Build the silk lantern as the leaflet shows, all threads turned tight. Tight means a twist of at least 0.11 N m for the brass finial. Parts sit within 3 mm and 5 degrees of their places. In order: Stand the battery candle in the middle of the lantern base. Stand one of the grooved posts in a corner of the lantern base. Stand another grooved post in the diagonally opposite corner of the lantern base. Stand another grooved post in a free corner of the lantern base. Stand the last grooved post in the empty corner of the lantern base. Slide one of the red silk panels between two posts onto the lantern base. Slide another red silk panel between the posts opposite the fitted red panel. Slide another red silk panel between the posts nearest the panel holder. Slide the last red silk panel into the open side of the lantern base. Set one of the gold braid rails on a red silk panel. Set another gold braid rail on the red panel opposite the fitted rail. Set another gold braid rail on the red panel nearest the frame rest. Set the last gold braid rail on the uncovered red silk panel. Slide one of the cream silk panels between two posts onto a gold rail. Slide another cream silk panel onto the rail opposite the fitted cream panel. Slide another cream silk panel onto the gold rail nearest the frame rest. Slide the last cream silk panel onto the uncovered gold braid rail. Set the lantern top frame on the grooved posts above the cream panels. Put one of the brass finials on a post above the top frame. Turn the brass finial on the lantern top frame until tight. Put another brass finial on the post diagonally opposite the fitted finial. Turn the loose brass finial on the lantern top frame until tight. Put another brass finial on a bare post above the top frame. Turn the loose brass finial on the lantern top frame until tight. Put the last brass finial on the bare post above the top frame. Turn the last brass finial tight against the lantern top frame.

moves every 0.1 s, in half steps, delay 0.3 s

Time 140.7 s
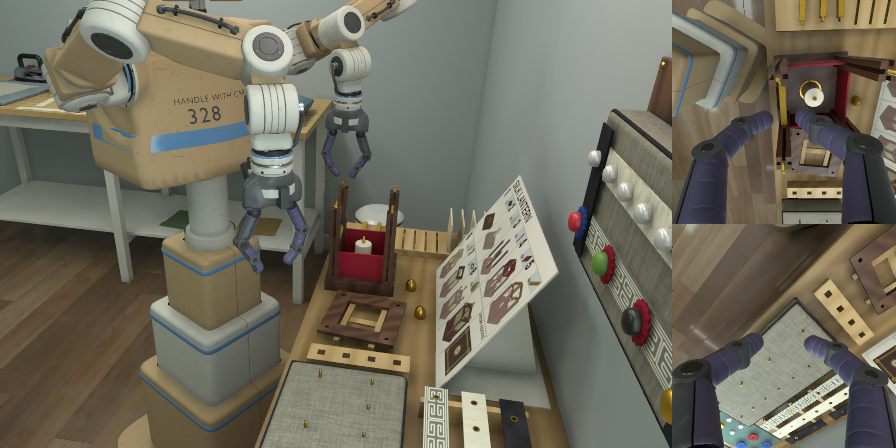C526 R477603433500600500583500556035t500474646i500526646e425519448 L507601540500600507599501486019t500518646i500483647e529511584

L533580594
L526598577
L519612561
L513620543501502498500
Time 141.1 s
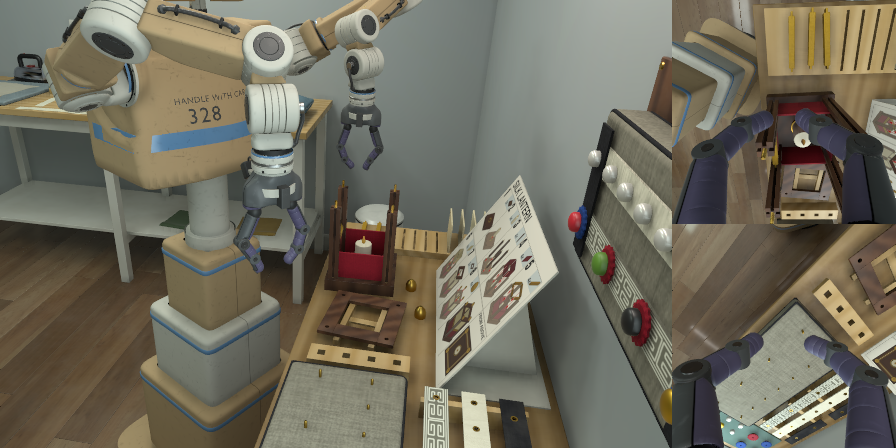C526 R477603433500600500583500556035t500474646i500526646e425519448 L516610562500600507599501485019t500518646i500483647e536518602

L506618526
L502610513e516600485
L499588504500500497500e511590493
Re507504504 L499564502e504570498
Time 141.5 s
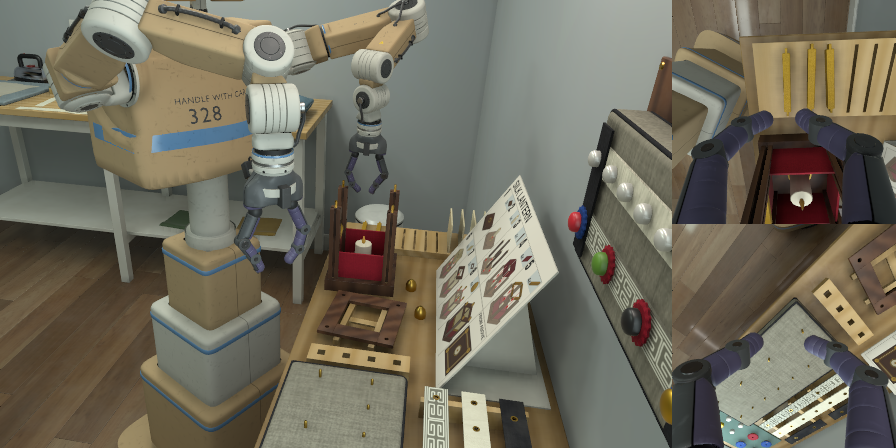C526 R478603433500600500583500556035t500474646i500526646e425519448 L520634574499600509599502484019t500518646i500483647e543537605

L497536500
L497514500
hold
hold
